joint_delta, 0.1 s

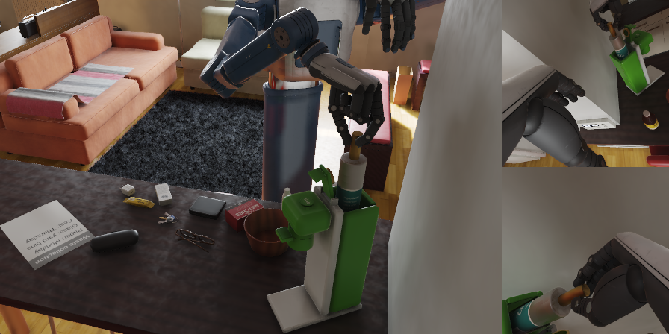R joints 78 24 -37 64 65 -73 -30, 1008 -190 545, 35 4 -94, 59 76 25, 13, tips 23 43 177, 34 79 179, 9 74 177, -14 61 79, -31 59 72. L joints 117 32 -79 116 85 -99 83, 603 27 635, 0 0 -100, -100 0 0, 136, tips 21 16 175, 30 -149 177, 6 -149 178, -18 -150 173, -40 -147 146. Torso joints 818. Camera 1801 -592 1033, -82 16 -55, 19 98 0

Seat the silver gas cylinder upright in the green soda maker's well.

R457509502524494522498487t504534487i495479491m499492496r500500499l501500500 L500500500501500500501500
